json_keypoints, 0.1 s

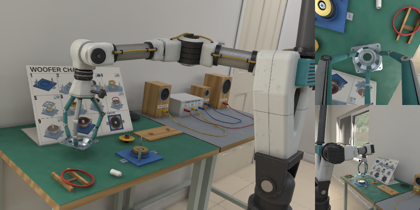R 579 265 63, 0 0 -100, 29 96 0, 84, tips 0 -48 199, 42 25 199, -42 25 199. Base. Camera -217 824 435, 63 -74 -23, -74 -66 12
{"arm": {"points": [579.2, 265.6, 182.7, 563.9, 215.6, 62.8, 594.3, 315.1, 62.6], "thumb": [0.0, -47.8, 199.1], "index": [41.6, 24.6, 199.3], "middle": [-42.2, 24.9, 199.4]}, "base": [0.0, 0.0, 0.000]}

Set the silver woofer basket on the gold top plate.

{"arm": {"points": [551.2, 228.6, 209.5, 533.6, 187.2, 89.7, 568.4, 269.4, 89.4], "thumb": [0.0, -37.5, 198.8], "index": [29.0, 16.8, 198.0], "middle": [-29.1, 16.5, 198.0]}, "base": [0.1, 0.0, 0.000]}
